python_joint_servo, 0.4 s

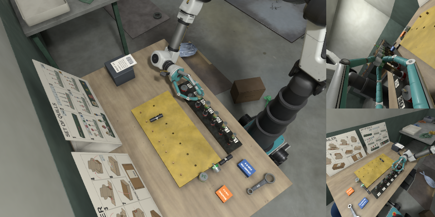R joints 30 68 -85 76 -2 85 -147, 352 -245 103, -3 100 4, 2 4 -100, 25, tips 0 -23 199, 15 4 199, -18 5 199. Torso joints 434. Base. Camera 765 130 946, -25 -43 -87, -82 57 -4
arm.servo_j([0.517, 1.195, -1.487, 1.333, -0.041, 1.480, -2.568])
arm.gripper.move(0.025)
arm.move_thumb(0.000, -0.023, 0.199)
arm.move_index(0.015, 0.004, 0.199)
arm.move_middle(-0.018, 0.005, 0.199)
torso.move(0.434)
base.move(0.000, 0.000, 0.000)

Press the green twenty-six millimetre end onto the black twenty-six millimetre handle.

arm.servo_j([0.518, 1.199, -1.487, 1.338, -0.043, 1.477, -2.567])
arm.gripper.move(0.031)
arm.move_thumb(0.000, -0.026, 0.199)
arm.move_index(0.018, 0.006, 0.199)
arm.move_middle(-0.021, 0.006, 0.199)
